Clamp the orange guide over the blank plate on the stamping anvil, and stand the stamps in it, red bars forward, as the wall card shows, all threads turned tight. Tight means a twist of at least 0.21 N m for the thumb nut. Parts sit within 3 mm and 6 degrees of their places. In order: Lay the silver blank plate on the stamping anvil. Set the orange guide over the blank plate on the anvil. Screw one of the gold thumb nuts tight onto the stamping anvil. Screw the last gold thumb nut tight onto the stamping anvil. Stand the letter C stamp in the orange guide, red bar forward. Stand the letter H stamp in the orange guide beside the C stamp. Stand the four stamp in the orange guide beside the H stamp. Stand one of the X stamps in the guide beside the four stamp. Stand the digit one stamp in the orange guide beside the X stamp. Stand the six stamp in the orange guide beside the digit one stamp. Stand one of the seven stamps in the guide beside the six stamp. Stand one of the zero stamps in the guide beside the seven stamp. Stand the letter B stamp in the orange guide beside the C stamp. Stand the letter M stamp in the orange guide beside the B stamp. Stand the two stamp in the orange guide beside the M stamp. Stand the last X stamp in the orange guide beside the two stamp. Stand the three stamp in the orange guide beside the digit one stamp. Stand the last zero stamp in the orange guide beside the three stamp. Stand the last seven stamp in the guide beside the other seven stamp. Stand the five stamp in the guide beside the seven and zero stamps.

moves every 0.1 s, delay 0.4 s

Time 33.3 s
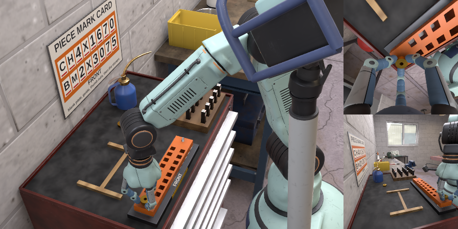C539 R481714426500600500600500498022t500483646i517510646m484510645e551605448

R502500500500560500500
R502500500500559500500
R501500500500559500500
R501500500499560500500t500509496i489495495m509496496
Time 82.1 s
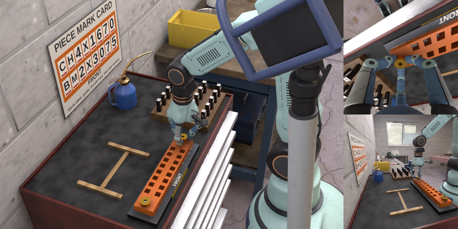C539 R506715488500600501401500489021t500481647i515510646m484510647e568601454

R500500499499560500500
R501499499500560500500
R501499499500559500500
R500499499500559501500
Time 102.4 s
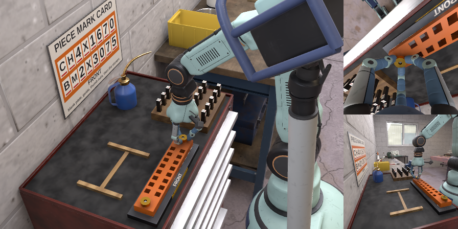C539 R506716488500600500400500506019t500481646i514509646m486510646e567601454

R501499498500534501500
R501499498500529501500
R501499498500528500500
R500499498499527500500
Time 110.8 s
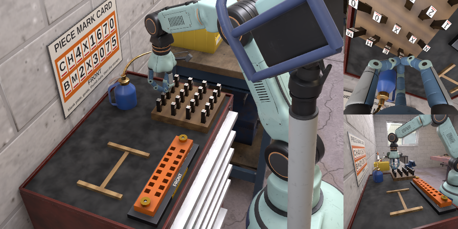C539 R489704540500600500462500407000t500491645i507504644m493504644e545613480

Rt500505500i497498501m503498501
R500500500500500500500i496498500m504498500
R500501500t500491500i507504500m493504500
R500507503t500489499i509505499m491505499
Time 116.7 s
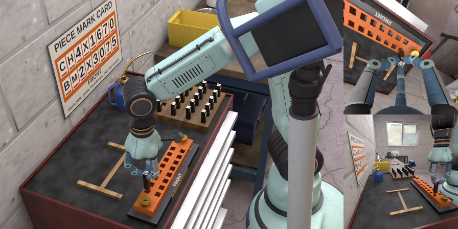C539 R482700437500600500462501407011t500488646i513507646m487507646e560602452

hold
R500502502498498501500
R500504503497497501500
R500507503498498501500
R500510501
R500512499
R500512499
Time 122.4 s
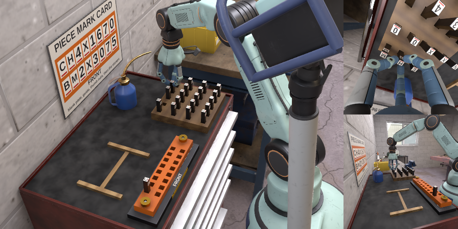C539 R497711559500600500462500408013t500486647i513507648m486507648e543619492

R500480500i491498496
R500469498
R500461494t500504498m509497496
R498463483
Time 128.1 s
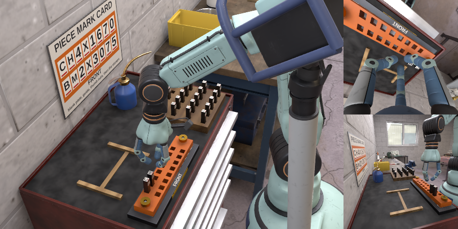C539 R488702453497600497465496406018t500484646i515509647m485509646e567601454

R520500551
R519500551501501499500
R519501551
R520501553502501498500
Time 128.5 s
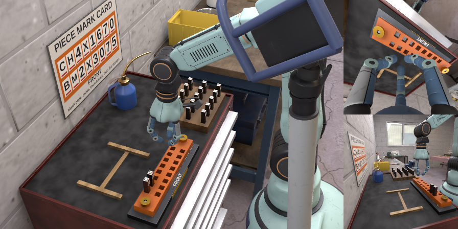C539 R496702475497600497465496407020t500482647i516509647m484509646e571600453

R520501552
R519500551
R520501551
R520501552502501499500
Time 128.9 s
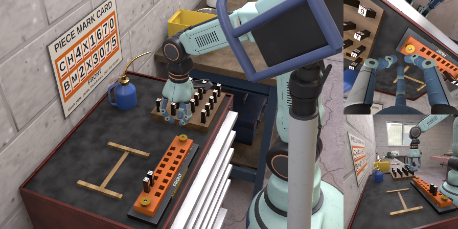C539 R504702498498600497463497407020t500482647i516509647m484509646e569601453

R519501551
R519501551
R518502549501500499500
R515505541
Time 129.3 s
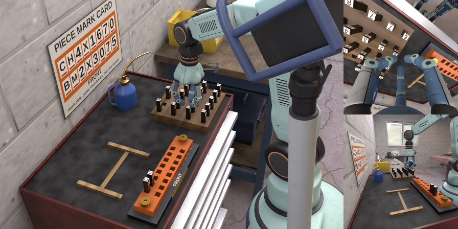C539 R512702520499600498463498407020t500482647i516509647m484509646e563602459

R513508532
R508510519501500499500
R503509509
R501506503
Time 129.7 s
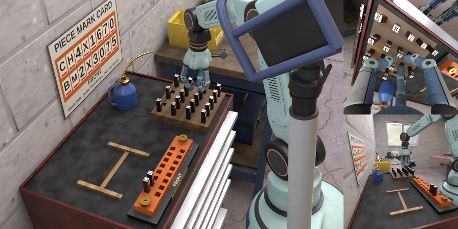C539 R520703541499600499462499407020t500482647i516509647m484509646e558605471

R500502501
hold
hold
hold
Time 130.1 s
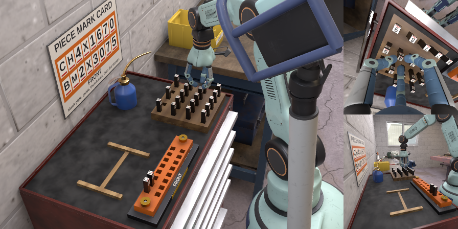C539 R522707549500600499462499407020t500482647i516509647m484509646e556608478

R500506500t500505500i496498500m504498500
R500512500
R500512500t500505500i495497500m504497500
R500509500t500505500i495497500m504497500
Rt500502499i496498498m504498498
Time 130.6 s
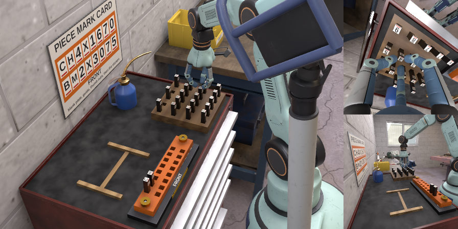C539 R522708549500600500462500407019t500483647i515509647m485509646e556608478

R500502500t500504497i491497495m509497495
Rt500504497i490496494m510496494
R500499500m510497495
R500490500
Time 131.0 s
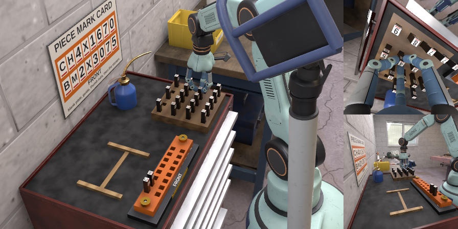C539 R522712549500600499462500407012t500488647i513507648m486507648e555609480

R500480500i490497495
R499468498
R497461494i490498495
R493464483
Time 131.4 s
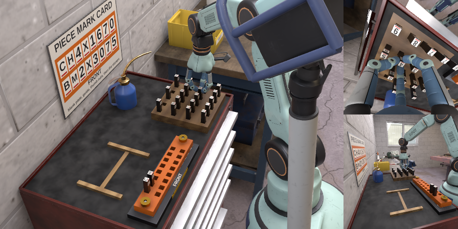C539 R522711549500600499462500407010t500489646i512506647m487506646e555609480

R489474471
R485486460m510498496
R482495453t500503499
R481499451
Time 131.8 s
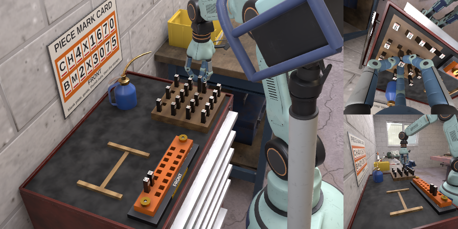C539 R522697547500600500462500407010t500489646i512506646m487506646e558607475

R481499450
R481499450
R480500450m510498495
R480500450498500501500
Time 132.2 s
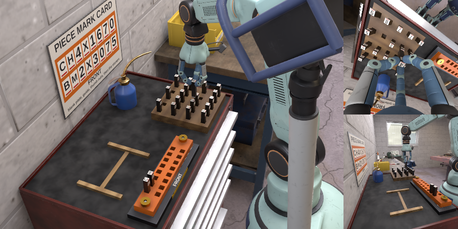C539 R515692529500600500462500407010t500489646i512506646m487507646e562603463

R480500450t500502499
R481500450
R480500449
R480500449i490498495
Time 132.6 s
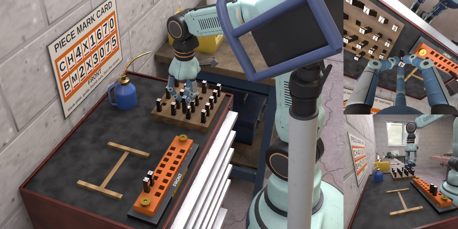C539 R506692504500600500462500407010t500489646i513506646m487507646e570601452

R480500450
R480500450i489498495
R480500450
R481502451498499501500t500501499
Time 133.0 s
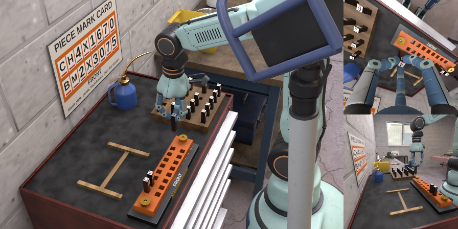C539 R499692484500600500462500407011t500489646i513506646m487507646e573600451

R482504455
R486512466
R491519479
R495519489m511499496
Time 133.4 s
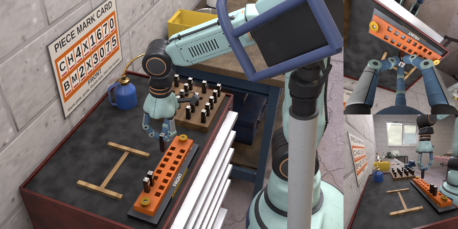C539 R491692463500600500462500407011t500489646i512507646m487507646e573600453

R498513496
R500506500
Rt500501500i489498495m511498495
R500500500
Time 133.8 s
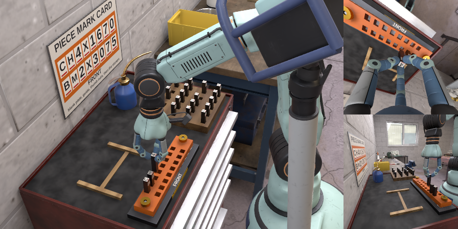C539 R487698450500600499463499407011t500489645i512507646m487507646e567601454

hold
hold
hold
R501502502500501501500
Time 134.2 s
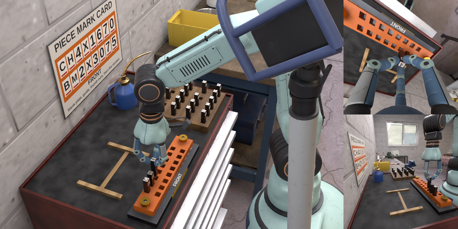C539 R487700449500600498463498407011t500489646i512507646m487508646e566601453

R502505503499502502500
R502508502499502502500
R501510501
R500511500
R500511500
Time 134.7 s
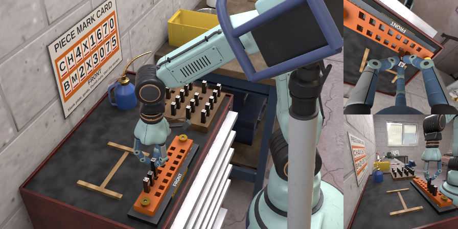C539 R487701450498600498462497408011t500489646i512507646m487508646e566601454

R500509500
R500505500
R500502500
hold
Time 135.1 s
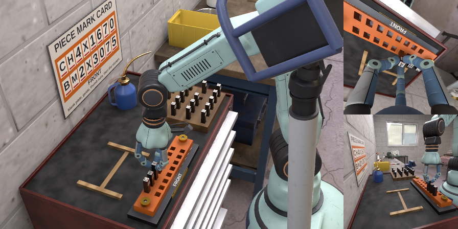C539 R487706450497600498461497408011t500489646i512507646m487508646e565601454

hold
R500500500500499500500i492499497m508498497
Rt500501500i497500499m503499499
Rt500499500i501501500m499501500
R500498500t500496500i503502500m497502500
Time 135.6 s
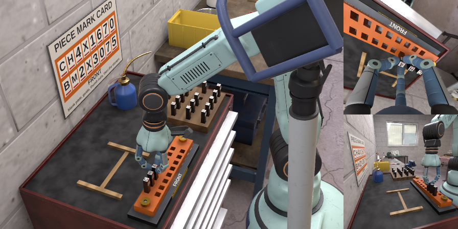C539 R487708450497600498461497408011t500489646i512507646m487507646e564601454

R500492501
R501486505
R504487516t500497500
R506492530
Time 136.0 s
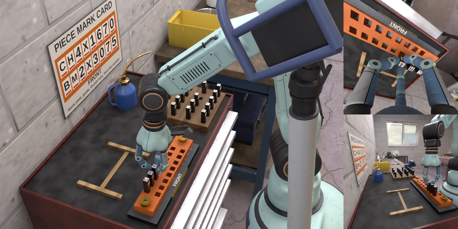C539 R487708450497600498462497408013t500488646i514507647m486508647e564601454

R508496542t500498501
R510499549501500499500
R511500553t500499501
R510501554t500499500
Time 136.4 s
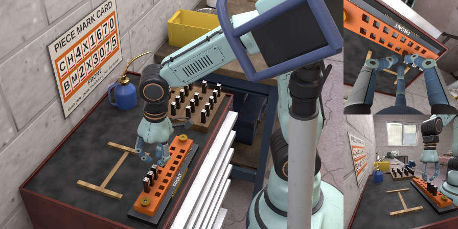C539 R488703455497600497462496408019t500484646i516509647m484509647e567601454

R510501554502500499500
R511501553
R511500553502500499500
R511501553
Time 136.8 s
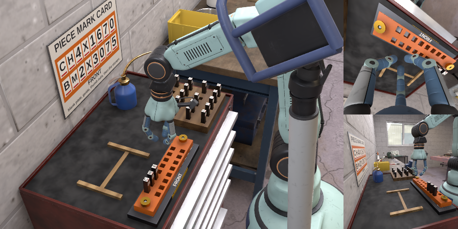C539 R492702477498600497462496408020t500482647i516509647m484509647e567601454

R510501553502499499500
R510501553
R510501553501500499500
R510502550
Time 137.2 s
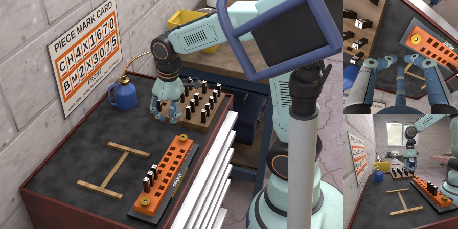C539 R496702500498600498462498408021t500482647i516509647m484509647e563602457

R509505542
R507508533502500499500
R503510520
R501509509
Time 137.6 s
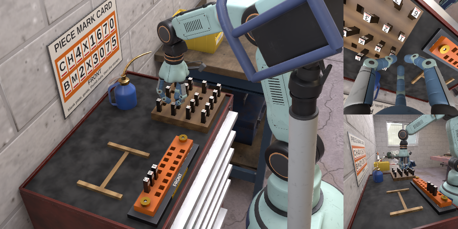C539 R500703523499600498462498407021t500482647i516509647m484509647e556605465

R501505503
hold
R500501500500500500500
hold
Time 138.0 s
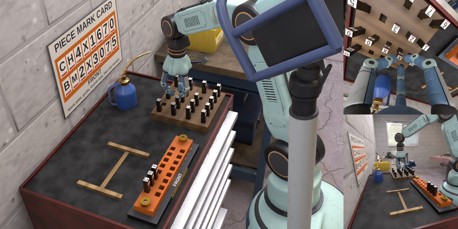C539 R502706535500600499462499407021t500482647i516509647m484509647e552608473

hold
hold
R499506499t500505500i496498500m504497500
R499512499499500500500
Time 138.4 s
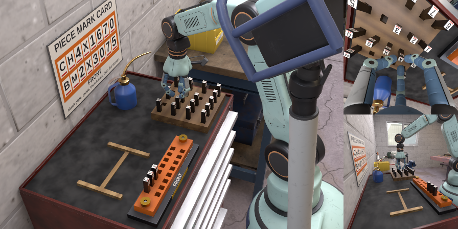C539 R502707536500600500462500407021t500482647i516509647m484509647e552608474

R499512499t500505500i496498500m504497500
R500509500t500505500i495498500m505498500
Rt500502499i495498498m505498498
R500502500t500504497i491495495m509496495
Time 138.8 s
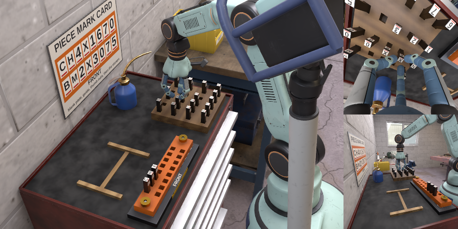C539 R502709535500600499462500407017t500484647i514508647m485508647e551609474

R500501500t500504497i490495494m510496494
R500499500
R500491500i491497495m509498495
R500480500
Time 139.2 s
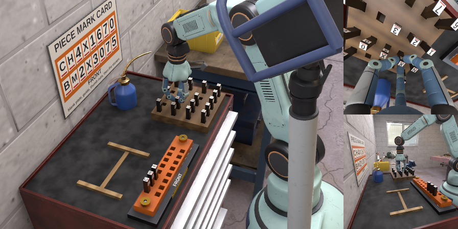C539 R502712535500600499462499407012t500487647i513507648m487507647e550609476

R500468498
R499461494i490497495
R497464483
R494473471
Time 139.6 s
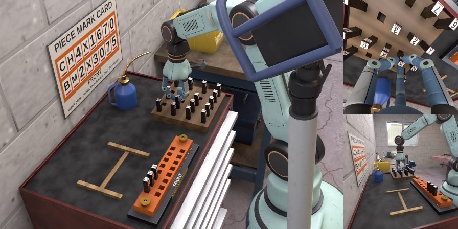C539 R502708535500600499462499407011t500488646i513506646m487506646e551609475

R492485459
R491494451
R490499449
R490500448t500503499i490498496m510498496
